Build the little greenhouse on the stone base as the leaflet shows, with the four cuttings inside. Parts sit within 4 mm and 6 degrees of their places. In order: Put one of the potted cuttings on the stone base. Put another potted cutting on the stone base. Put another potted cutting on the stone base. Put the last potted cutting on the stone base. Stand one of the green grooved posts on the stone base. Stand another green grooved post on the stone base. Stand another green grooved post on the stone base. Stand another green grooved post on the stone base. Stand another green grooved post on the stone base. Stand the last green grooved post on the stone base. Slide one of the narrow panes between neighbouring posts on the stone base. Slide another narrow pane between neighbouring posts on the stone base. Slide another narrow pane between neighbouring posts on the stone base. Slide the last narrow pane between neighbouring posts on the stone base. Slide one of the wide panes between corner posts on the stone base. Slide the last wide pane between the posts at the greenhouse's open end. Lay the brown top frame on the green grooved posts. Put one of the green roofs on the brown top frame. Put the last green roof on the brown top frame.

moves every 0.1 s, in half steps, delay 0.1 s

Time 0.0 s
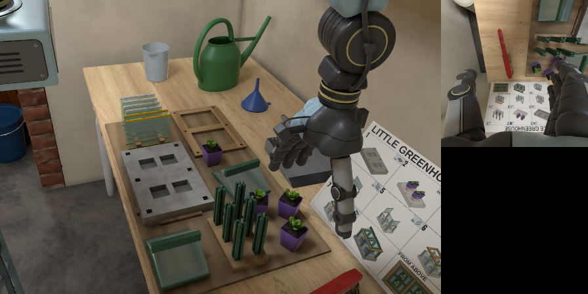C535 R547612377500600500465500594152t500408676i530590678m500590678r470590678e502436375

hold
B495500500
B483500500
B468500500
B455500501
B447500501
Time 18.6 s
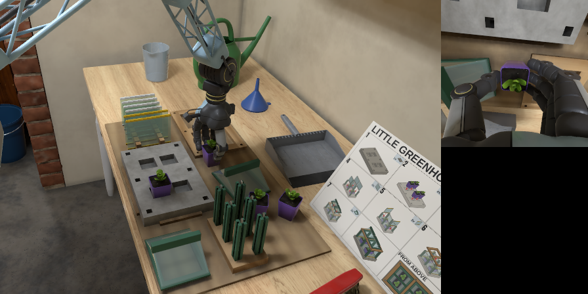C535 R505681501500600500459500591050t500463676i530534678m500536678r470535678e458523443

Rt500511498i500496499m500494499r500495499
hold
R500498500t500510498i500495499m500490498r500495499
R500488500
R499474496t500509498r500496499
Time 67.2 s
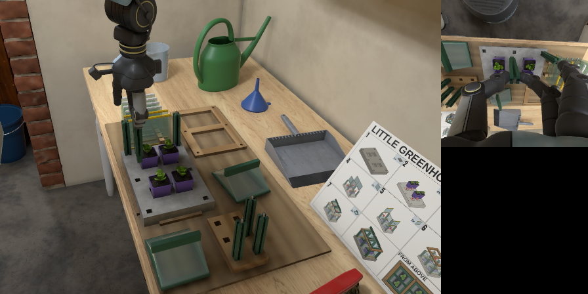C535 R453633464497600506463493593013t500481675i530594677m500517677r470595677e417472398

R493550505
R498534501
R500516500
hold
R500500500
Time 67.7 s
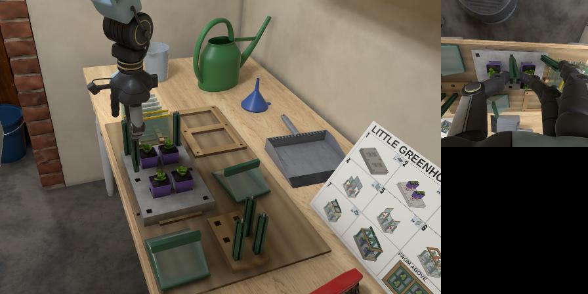C535 R451642466497600507463493593013t500481675i530594677m500517677r470595677e424476405

hold
R500502500
R500510500
R500522500
R500530500
R500532500
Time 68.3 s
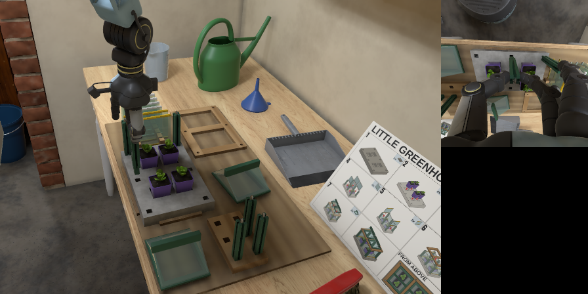C535 R451645466497600507463493593013t500481675i530594677m500517677r470595677e425477406

R500528500
R500524500
R499526498
R499528498502502499500
R500526500
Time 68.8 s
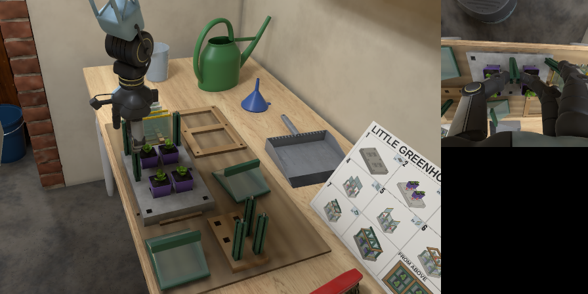C535 R451653465497600507463492593013t500481675i530594677m500517677r470594677e430481411

R499522498
R499512498
hold
hold
hold
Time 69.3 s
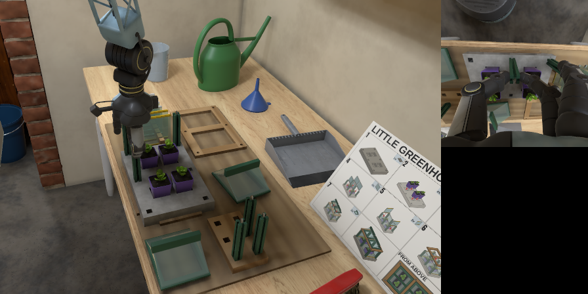C535 R451657465497600508464492593013t500481675i530594677m500517677r470594677e432483414

Rt500514495m500478491
R500498500t500505498m500492497
Rt500499500m500499500
R500496500m500500499
R500484500t500499500m500500499
R501470497m500500499
R514446491t500497500m500502500
R530430481t500495500i500510495m500505500r500510495
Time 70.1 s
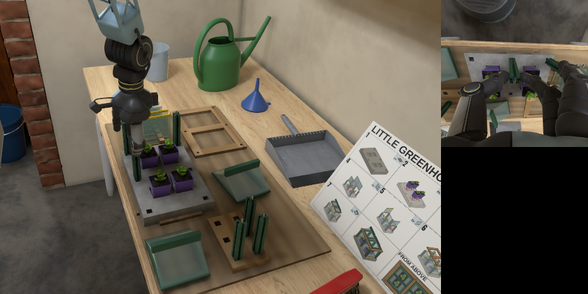C535 R451653465497600508464492593018t500478676i530594677m500519677r470594677e430481412

R556434466t500494500i500519489m500506500r500517491
R577450454t500497500i500520488m500504500r500517490
R590468448i500519488r500516489
R593480445i500513491r500514490
R594492442i500508494r500511492
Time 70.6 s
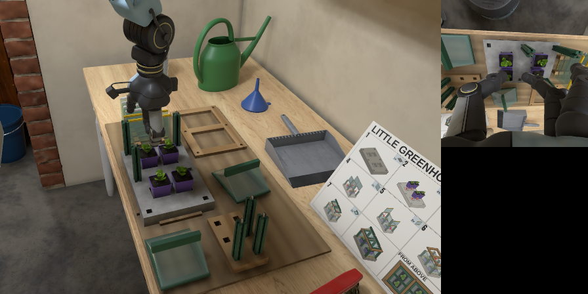C535 R467639456497600508463492593028t500473676i530616664m500525678r470613666e428476396

R597498443i500503497r500506495
R594504442497500499500i500501499
R592506443i500502498r500501499
R592510443i500504496r500503498
R594514442
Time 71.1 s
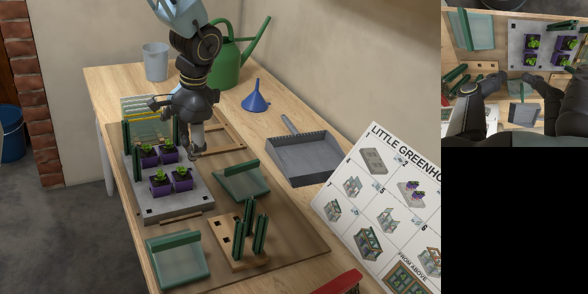C535 R492638441497600507463492593028t500473676i530622660m500525678r470622659e438480387

R594520442r500501498
R593522445i500503497r500501499e550534479
R589526446i500503497e550538480
R586530449e552540480
R570534459e547540484
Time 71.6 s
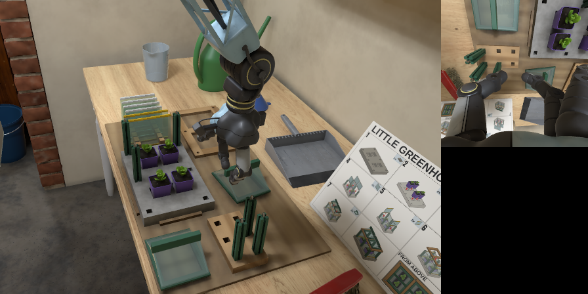C535 R516644426497600507463492593028t500473676i530621660m500525678r470625656e452489380

R551536470i500503497
R524542485
R507544495499500498500
R498542501i500503497
R499532503
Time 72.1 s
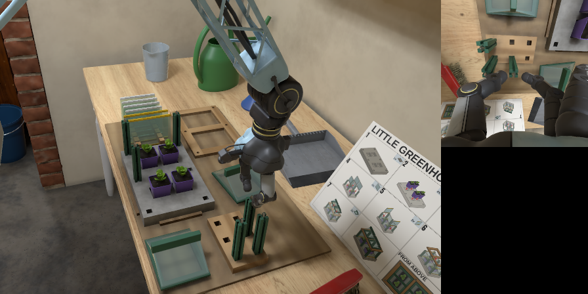C535 R528654419497600507463493593028t500473676i530620661m500525678r470625657e463499377

R498518501i500503497
Ri500503497
Ri500503497
Ri500503497
Rt500501500i500508493
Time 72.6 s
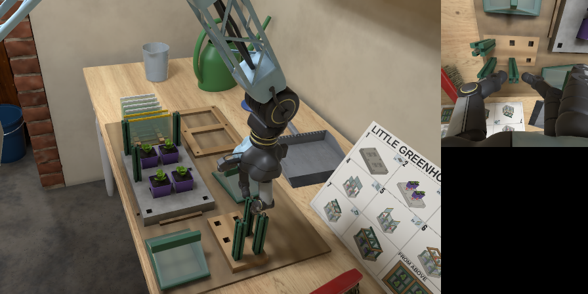C535 R528659420497600507463493593028t500473676i530617664m500525678r470625657e465501378

Rt500504500m500496500
Rm500493500
Rt500504500m500495500
Rt500504500m500496500
Rt500504500m500496500
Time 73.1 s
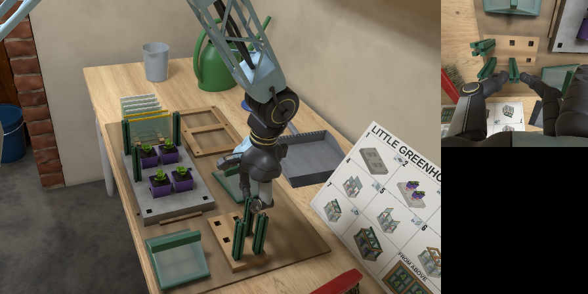C535 R528659420497600507463493593019t500477676i530622659m500519678r470625657e465501378

Rt500504500
Rt500507498i500501499m500489496r500497503
Rt500515494i500498502m500476489r500493506
Rt500520490i500494505m500468483r500493506
R500498500t500519491i500492507m500471485r500492506
R500488500t500520492i500492506m500470486r500492506
